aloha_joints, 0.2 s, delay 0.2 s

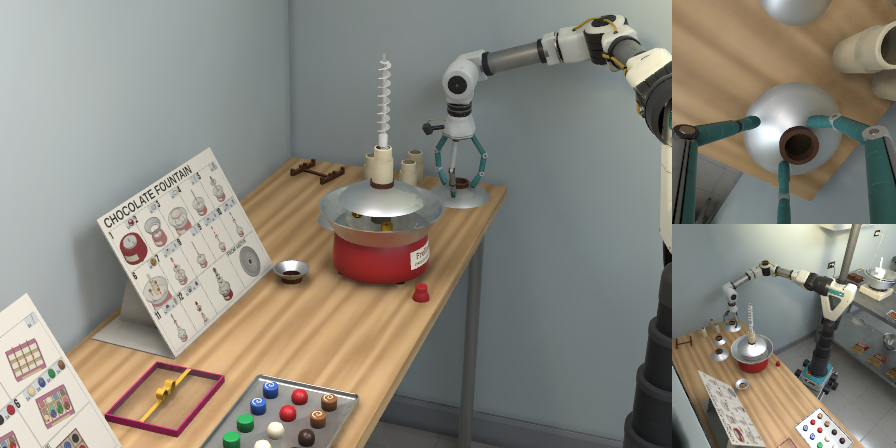R joints -39 94 19 73 -87 71 -90, 400 -685 38, -3 -10 -99, -26 -96 10, 70, tips 0 -41 199, 35 20 200, -36 21 199. Torso joints 389. Base. Camera 596 1836 1078, 4 -91 -42, -100 -5 0
[-0.681, 1.647, 0.338, 1.267, -1.514, 1.239, -1.568, 0.40, 0.000, -0.041, 0.199, 0.035, 0.020, 0.200, -0.036, 0.021, 0.199, 0.389, 0.000, 0.000, 0.000]

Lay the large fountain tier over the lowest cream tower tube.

[-0.675, 1.645, 0.339, 1.272, -1.520, 1.244, -1.564, 0.36, 0.000, -0.035, 0.199, 0.030, 0.017, 0.200, -0.031, 0.018, 0.199, 0.389, 0.000, 0.000, 0.000]
